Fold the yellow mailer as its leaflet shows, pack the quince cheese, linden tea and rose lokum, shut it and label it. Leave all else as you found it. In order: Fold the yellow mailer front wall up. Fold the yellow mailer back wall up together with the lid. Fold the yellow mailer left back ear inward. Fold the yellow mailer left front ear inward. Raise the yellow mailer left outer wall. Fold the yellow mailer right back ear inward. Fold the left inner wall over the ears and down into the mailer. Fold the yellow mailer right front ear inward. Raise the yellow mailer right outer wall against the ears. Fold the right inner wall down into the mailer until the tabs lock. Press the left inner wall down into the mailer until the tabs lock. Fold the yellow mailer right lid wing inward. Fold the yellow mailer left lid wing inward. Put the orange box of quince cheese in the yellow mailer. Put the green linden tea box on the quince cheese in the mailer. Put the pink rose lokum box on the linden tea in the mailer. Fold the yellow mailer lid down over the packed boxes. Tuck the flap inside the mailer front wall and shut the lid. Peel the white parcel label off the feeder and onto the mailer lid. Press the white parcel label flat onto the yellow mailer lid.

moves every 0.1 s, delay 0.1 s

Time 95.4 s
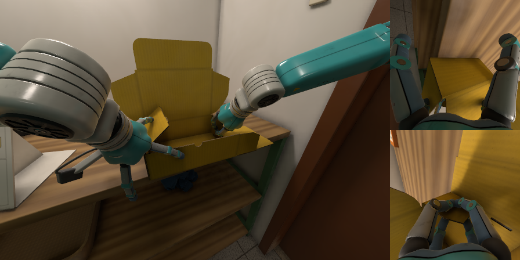C529 R521557350472577558472552419003t500493621i505500622m500510623r493500622e602487306 L470553310501581559400499504126t500590612i590500612m500411613r407500610e400496264 E484528

L510504502498498498500r504500503
L511504502498498498500r504500503
L510505502497498498500m500501500
L509505501497498498500r506500504
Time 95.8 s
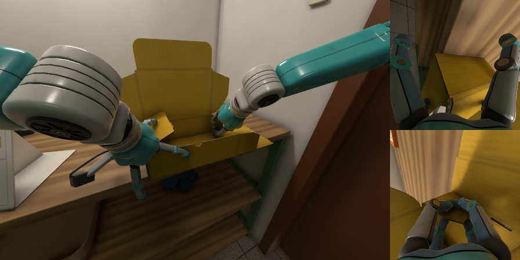C529 R521557350472577558472552419003t500493621i505500622m500510623r493500622e602487306 L473554310503581558400503500126t500590612i590500612m500412613r407500610e402498265 E484528

L509505501497498498500m500500501
L509505501496497498500m500499500r507500504
L509506501496497498500r507500504
L508506501496498498500r507500504
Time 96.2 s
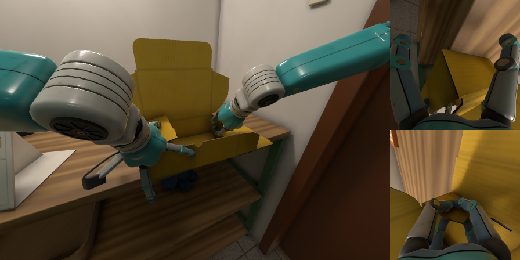C529 R521557350472577558472552419003t500493621i505500622m500510623r493500622e601486306 L477556310504583556400508495126t500590612i590500612m500411612r409500611e406501265 E484528

L507506500496498498500
L505504500r506500504
hold
hold
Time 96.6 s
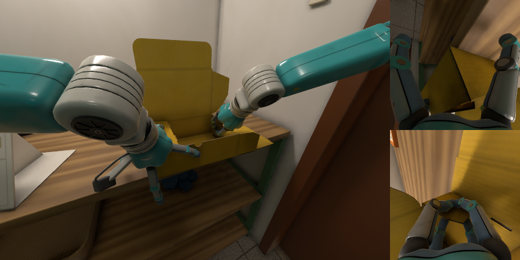C529 R521557350472577558472552419003t500493621i505500622m500510623r493500622e601486306 L479557311504584554401510492126t500590612i590500612m500411612r410500612e407502266 E484528

hold
L498496497492504500500t500491506i492500506m500509506r501500501
L495489495486508500500t500487508i488500508m500512508
L494486497484510499500t500488508i488500508m500512508r501500500
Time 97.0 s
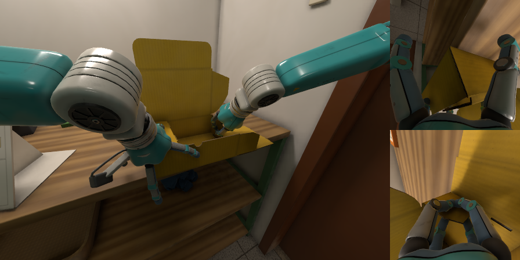C529 R521557350472577558472552419003t500493621i505500622m500510623r493500622e601486306 L478555309507589545400509497126t500583616i585500616m500416616r409500611e405499266 E484528

L494487499484509499500t500490507i488500507m500512507r501500500
L494487501485510498500t500492504i489500505m500511504
L494487502485510498500t500492502i489500503m500512502r499500499
L494487504485510497500t500492501i490500502m500511501r498500499
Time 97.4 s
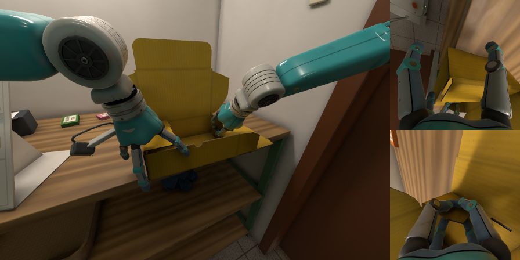C529 R521556350472577558472552419003t500493621i505500622m500510623r493500622e601486306 L476550308515596522401513509126t500572623i571500623m500430623r411500612e403493266 E484528

L494487505485510497500t500495500i487500500m500513500
L493488506486510496500t500498500i488500500m500511500
L494489506488510496500t500499500i496500500m500500501
L495494506493509498500t500498500i496500500m500495500
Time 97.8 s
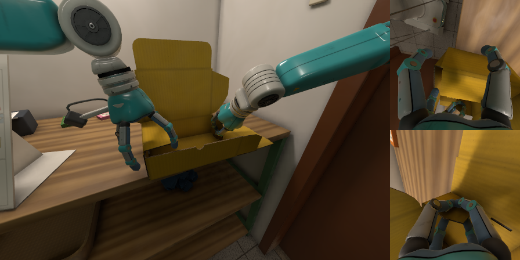C529 R521557350472577558472552419003t500493621i505500622m500510623r493500622e602486306 L473545310522598499405522521112t500567623i558500623m500441623r409500611e403490267 E484528

L497498506498509500500t500492500
L497500505501509500500t500491500
L497500505501508501500t500492500m500499500e502495502
L497500506501508501500t500500502i490500501m500512502r509500506
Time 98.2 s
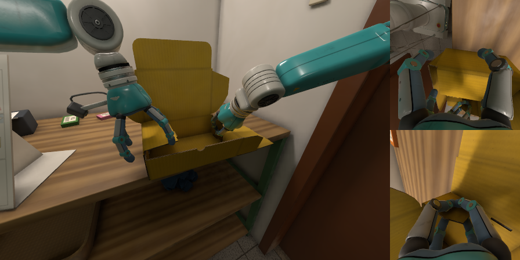C529 R521556350472577558472552419003t500493621i505500622m500510623r493500622e602486306 L471544312522598496408522533109t500558623i556500623m500436623r409500611e405489268 E484528

L498500506501508501500t500492502i476500499m500527501r521500511
L499499506t500481501i463500494m500540497r535500513
L501499505500501501500t500476499i465500492m500539494r538500511
R502513497 L501500505501500502500t500482498i479500494m500531492r534500507
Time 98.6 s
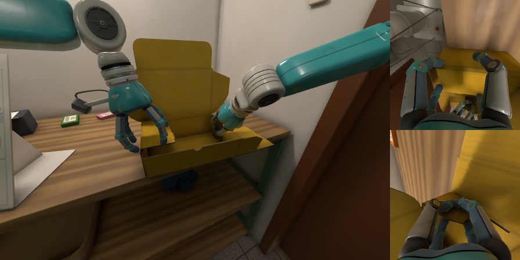C529 R521556350472577558472552419003t500493621i505500622m500510623r493500622e602486306 L471544314520598495411520540060t500542625i532500622m500469623r433500623e406488269 E484528

L503501504502500503500t500514498i526500501m500476501r503500501
L504502504502499503500i532500500r507500499
L504502504502499503500i536500499r505500498
L503502504503499503500i517500498r505500498
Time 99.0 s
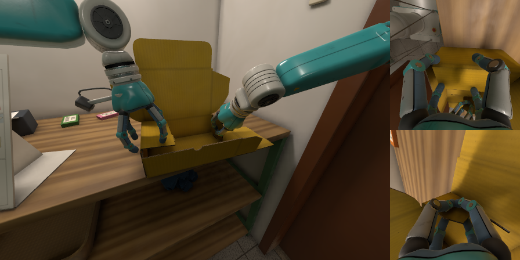C529 R521556350472577558472552419003t500493621i505500622m500510623r493500622e602486306 L471544316516599499410515540091t500554623i556500623m500450624r444500623e408487270 E484528

L502502503503500502500i501500500m500494499
L501501502501500501500i494500501r502500499
Li494500501
hold
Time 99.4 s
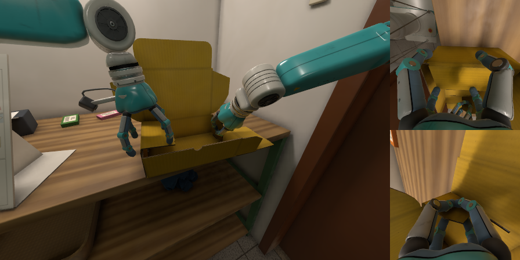C529 R521556350472577558472552419003t500493621i505500622m500510623r493500622e602486306 L472544317514599502410512541098t500556623i558500623m500444623r447500622e409487270 E484528

Lr500500501
L500500500r499500501
L502499496499501500500
L503498491498502500500r499500501
L503498488497503499500r499500501
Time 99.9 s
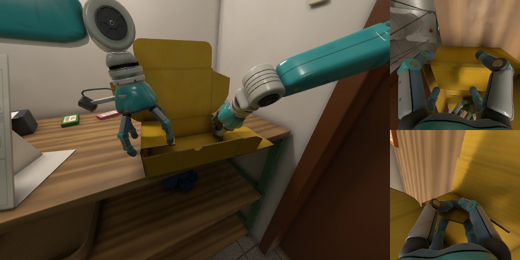C529 R521556350472577558472552419003t500493621i505500622m500510623r493500622e602486306 L473544315515599501410513542098t500556623i556500623m500444623r445500623e408487270 E484528

L503498488
L504499488498501500500
L505499488499501500500
L505500487r502500500
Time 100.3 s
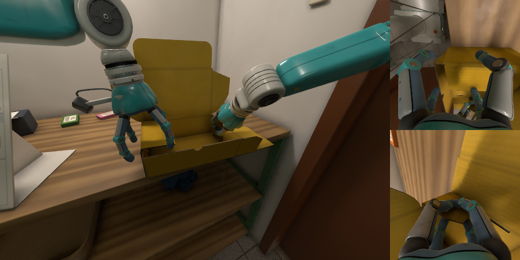C529 R521556350472577558472551419003t500493621i505500622m500510623r493500622e602486306 L474543309515599499411515544098t500556623i556500623m500444623r443500623e407487269 E484528

L504500488
L503500493r503500500
L501500498
hold
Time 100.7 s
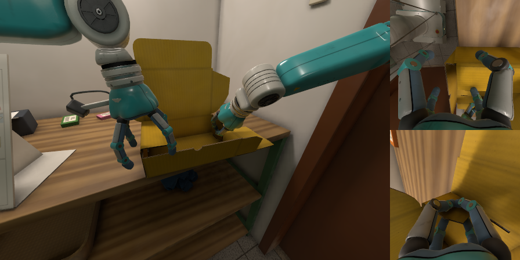C529 R521556350472577558472552419003t500493621i505500622m500510623r493500622e602486306 L475543306516599499411515544098t500556623i556500623m500444623r444500623e406487269 E484528

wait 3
L500500501r503500501
L500500502
hold
hold
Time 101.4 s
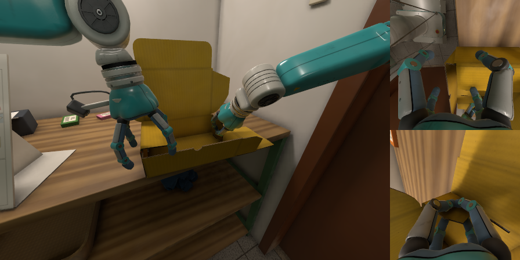C529 R521556350472577558472552419003t500493621i505500622m500510623r493500622e602486306 L475543306516599499411515544098t500556623i556500623m500444623r445500624e406487269 E484528

hold
L499503498505499502500t500492500i491500500m500508500r508500500
L499505495510499503500t500488500i488500500m500511500r511500500
L499505494512499502500i488500500m500511500
L499505495512499502500t500493500i488500500m500512500r511500500
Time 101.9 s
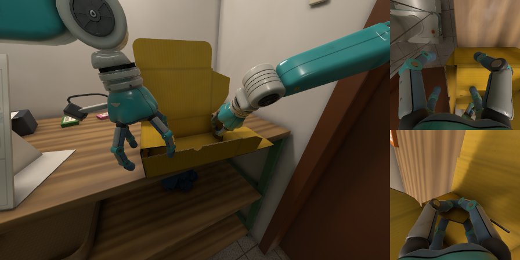C529 R521556350472577558472552419003t500493621i505500622m500510623r493500622e602486306 L475545305513599509411508544083t500547623i548500623m500451623r449500623e403487268 E484528

L498505497512499503500t500496500i495500500m500505500r511500500
L499505498512499503500t500497500i495500500m500505500r511500500
L499505497512499503500t500496500i496500500m500504500r510500500
L498505497512499503500t500496500r504500500
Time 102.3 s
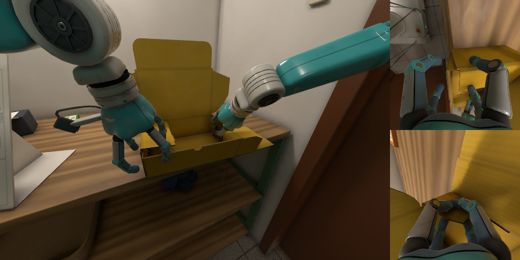C529 R521556350472577558472552419003t500493621i505500622m500510623r493500622e602486306 L475546304510596526410497544071t500542623i541500623m500458623r453500624e401488267 E484528

L498504498512499502500t500496500r505500500
L498504498512499502500i499500500
L498503499512499503500t500499500
L498503499511499503500
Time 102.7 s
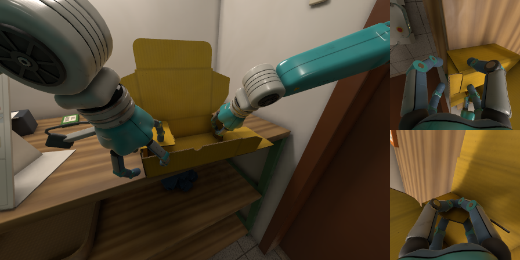C529 R521556350472577558472552419003t500493621i505500622m500510623r493500622e602486306 L474547303507589544410486541063t500538623i538500623m500462623r455500624e400489266 E484528

L499501499507499501500t500497499i496500499m500504499r503500499
L500500501t500493499i491500498m500510498r509500499
L498500505i491500498
L497500508t500502501i503500501m500497501r507500500
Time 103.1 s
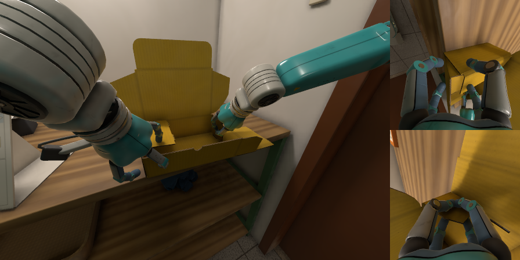C529 R521556350472577558472552419003t500493621i505500622m500510623r493500622e602486306 L474548303504584554410480538057t500535623i535500622m500465623r456500623e401491266 E484528

L496500509t500505501r506500500
L496500510m500492501r506500500
L496500511m500495500
L496501510r505500500
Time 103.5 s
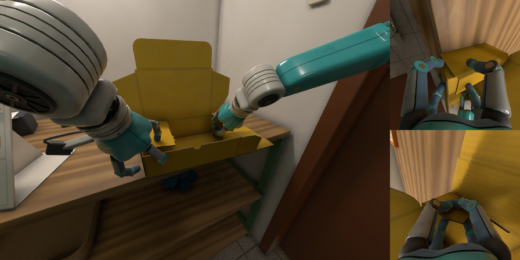C529 R521556350472577558472552419003t500493621i505500622m500510623r493500622e601486306 L472548306505584554410480538062t500537623i537500623m500462623r461500623e400490266 E484528

L497501507r505500500
hold
L499501503m500502500
hold
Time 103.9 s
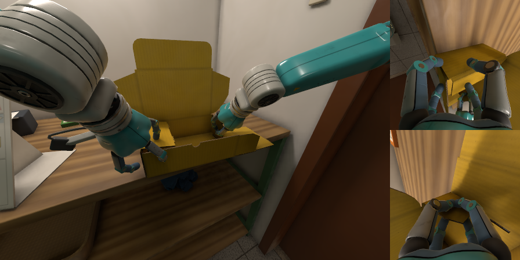C529 R521556350472577558472552419003t500493621i505500622m500510623r493500622e601486306 L471548308505584554410480539065t500537623i538500623m500459623r462500623e399490266 E484528

L499502503499499501500m500503500
L500503505496499501500
L501505506492499501500m500504500e508494505
L501506506490499502500m500504500e510494506
